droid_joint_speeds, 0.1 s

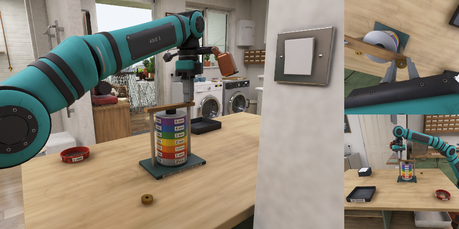R joints 3 34 40 0 106 75, 948 -44 222, 0 0 -100, 98 21 0, 27. Base. Camera 324 -435 342, 78 58 -23, 59 -81 -2

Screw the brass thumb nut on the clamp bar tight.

[0.00, 0.01, -0.02, 0.00, 0.01, 2.09, 0.86, 0.000, 0.000, 0.00]
